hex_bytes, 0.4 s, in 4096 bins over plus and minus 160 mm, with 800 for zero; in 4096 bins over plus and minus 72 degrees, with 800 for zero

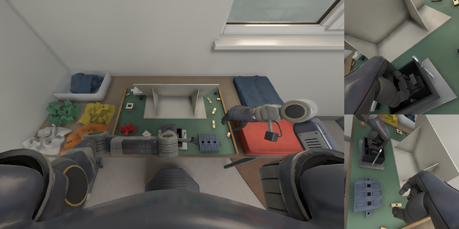R 266 486 240, 0 100 0, -82 0 57, 18, tips 15 24 125, 16 70 126, 6 43 74, -10 40 66, -21 39 59. L 2 602 233, 1 100 0, 1 0 -100, 9, tips 15 -31 124, 15 -64 125, 7 -45 63, -10 -42 56, -22 -42 51. Base. Head 0 58. Camera 1473, 0 85 53, 100 0 0

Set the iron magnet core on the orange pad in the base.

800800800800800800D188008008008008008008008008008008008008008008007E77EB847800800800FFF800800800800800800800800800800800800800800800800800800800800
